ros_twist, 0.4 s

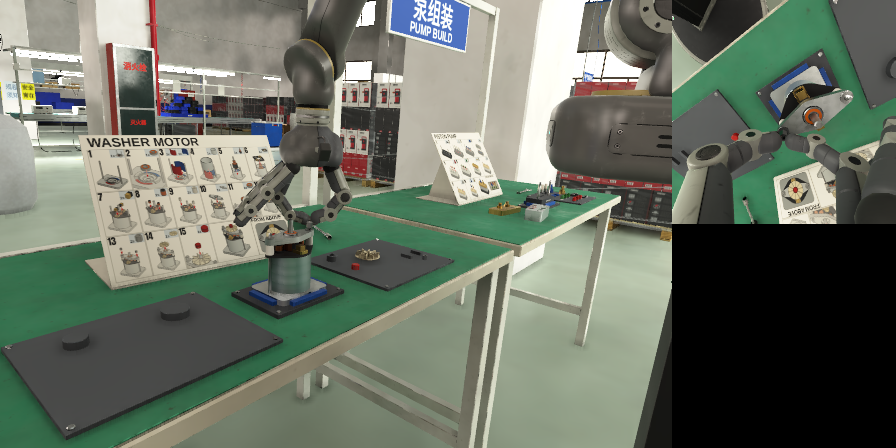R 543 -47 126, 0 0 -100, 81 59 0, 3, tips 0 -15 159, 30 124 157, 0 12 161, -30 124 157. Base. Camera 184 688 328, 37 -90 -24, -92 -39 5

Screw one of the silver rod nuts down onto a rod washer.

twist: {linear: {x: 0.001, y: 0.000, z: 0.000}, angular: {x: 0.02, y: 0.00, z: -1.23}}
gripper: {position: 0.000}
thumb: {thumb_x: 0.000, thumb_y: 0.015, thumb_z: -0.007}
index: {index_x: 0.000, index_y: -0.024, index_z: 0.019}
middle: {middle_x: 0.000, middle_y: -0.022, middle_z: -0.011}
ring: {ring_x: 0.000, ring_y: -0.026, ring_z: 0.021}
cmd_vel: {linear: {x: 0.000, y: 0.000}, angular: {z: 0.000}}
